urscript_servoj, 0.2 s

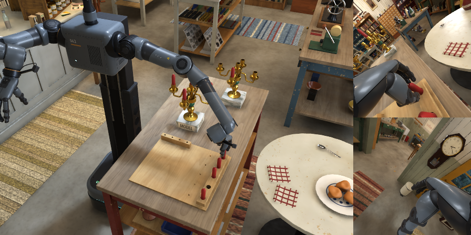R joints 79 45 -47 90 -123 91 -127, 606 -25 423, 0 0 -100, 100 0 0, 96, tips 17 -13 122, 29 106 123, 6 107 125, -18 107 121. L joints 4 87 -50 42 -87 80 -50, 182 760 82, 0 0 -100, 99 -12 0, 29, tips 17 -24 124, 26 -70 125, 6 -70 124, -13 -40 66. Torso joints 795. Base. Camera 1306 944 1205, -72 -28 -63, -36 93 0
servoj([1.3797, 0.7815, -0.8275, 1.5650, -2.1448, 1.5926, -2.2179]) # right
rq_move(0) # right
set_thumb([0.017, -0.013, 0.122]) # right
set_index([0.029, 0.106, 0.123]) # right
set_middle([0.006, 0.107, 0.125]) # right
set_ring([-0.018, 0.107, 0.121]) # right
servoj([0.0779, 1.5268, -0.8751, 0.7340, -1.5170, 1.3967, -0.8794]) # left
rq_move(177) # left
set_thumb([0.017, -0.024, 0.124]) # left
set_index([0.026, -0.070, 0.125]) # left
set_middle([0.006, -0.070, 0.124]) # left
set_ring([-0.013, -0.040, 0.066]) # left
set_torso([0.795])
set_base([0.000, 0.000, 0.0000])

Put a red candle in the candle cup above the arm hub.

rq_move(197) # left
set_thumb([0.017, -0.028, 0.124]) # left
set_index([0.026, -0.065, 0.125]) # left
set_middle([0.006, -0.066, 0.124]) # left
set_base([0.000, 0.000, 0.0005])
